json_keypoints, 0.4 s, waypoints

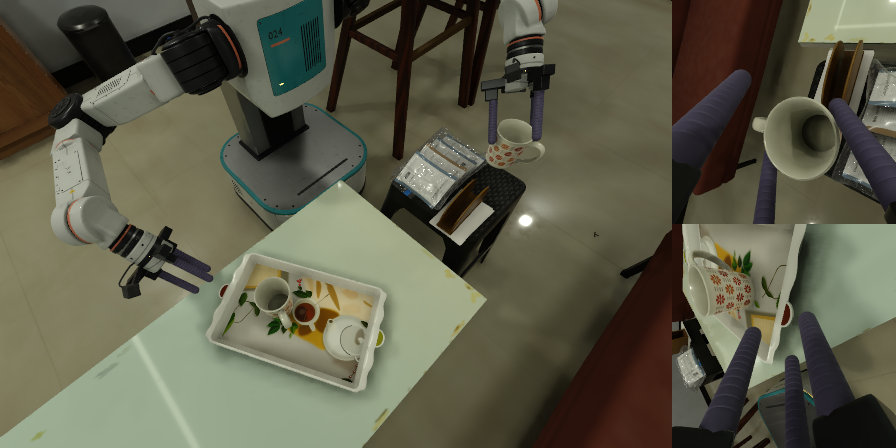R 372 -519 80, 58 34 -74, 11 -94 -34, 46. L 675 167 255, 57 -46 -68, -81 -46 -37, 90. Camera 781 -451 742, -39 33 -86, 68 73 -3
{"right": {"points": [302.7, -558.9, 169.3, 368.7, -487.9, 91.3, 375.8, -549.4, 69.1]}, "left": {"points": [606.1, 222.2, 336.5, 630.1, 141.2, 235.1, 719.2, 192.1, 275.4]}}

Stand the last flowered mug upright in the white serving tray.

{"right": {"points": [302.7, -559.1, 169.1, 368.7, -488.1, 91.1, 375.8, -549.6, 68.9]}, "left": {"points": [596.3, 75.6, 337.6, 616.2, -5.7, 237.9, 702.0, 32.5, 275.0]}}
